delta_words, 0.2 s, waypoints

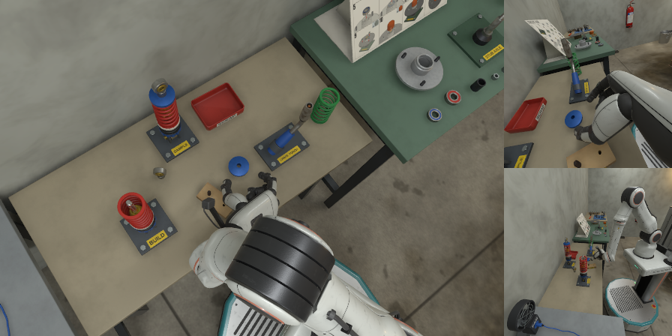R 72 1028 311, -19 68 71, 97 0 25, 48, tips 22 19 177, 21 114 178, 9 62 105, -14 57 93, -30 55 84. Camera 1092, 8 94 32, 100 -9 0

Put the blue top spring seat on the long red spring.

R left 4 down 11 away 12 close 1t500500500i500499500m500500500r500500500l500500500
